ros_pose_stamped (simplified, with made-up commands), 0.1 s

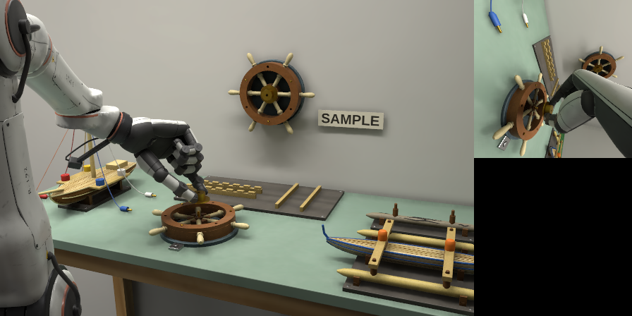R 531 -6 88, 2 -71 -71, 100 1 1, 11, tips 22 43 176, 22 87 179, 9 64 90, -14 60 80, -31 59 73. Base. Camera -350 -477 436, 89 38 -27, 38 -92 -3
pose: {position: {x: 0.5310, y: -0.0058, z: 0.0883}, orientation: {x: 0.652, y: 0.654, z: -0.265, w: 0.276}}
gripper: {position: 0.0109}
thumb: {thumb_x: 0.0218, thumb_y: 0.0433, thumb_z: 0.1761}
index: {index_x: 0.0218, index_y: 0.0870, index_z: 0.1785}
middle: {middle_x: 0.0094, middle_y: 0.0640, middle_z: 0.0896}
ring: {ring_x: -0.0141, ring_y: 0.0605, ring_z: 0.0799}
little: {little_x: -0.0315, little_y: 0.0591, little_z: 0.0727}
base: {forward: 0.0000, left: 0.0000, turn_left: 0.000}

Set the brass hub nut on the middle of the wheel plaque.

pose: {position: {x: 0.5295, y: -0.0038, z: 0.0867}, orientation: {x: 0.654, y: 0.653, z: -0.268, w: 0.272}}
gripper: {position: 0.0000}
thumb: {thumb_x: 0.0225, thumb_y: 0.0530, thumb_z: 0.1735}
index: {index_x: 0.0231, index_y: 0.0772, index_z: 0.1759}
middle: {middle_x: 0.0093, middle_y: 0.0640, middle_z: 0.0895}
ring: {ring_x: -0.0143, ring_y: 0.0605, ring_z: 0.0795}
little: {little_x: -0.0306, little_y: 0.0588, little_z: 0.0734}
